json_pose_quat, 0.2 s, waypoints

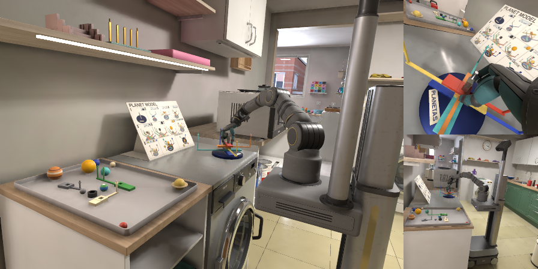R 463 -263 69, -22 26 -94, 80 60 -2, 18, tips 13 18 105, 13 60 105, 6 38 52. Base. Camera -18 944 348, 46 -87 -18, -88 -48 5
{"arm": {"position": [0.463, -0.263, 0.069], "rotation": [0.158, -0.444, -0.879, -0.070], "gripper": 0.018, "thumb": [0.013, 0.018, 0.105], "index": [0.013, 0.060, 0.105], "middle": [0.006, 0.038, 0.052]}, "base": [0.000, 0.000, 0.000]}

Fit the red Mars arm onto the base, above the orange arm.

{"arm": {"gripper": 0.025, "thumb": [0.013, 0.013, 0.105], "index": [0.013, 0.064, 0.105], "middle": [0.006, 0.037, 0.057]}}
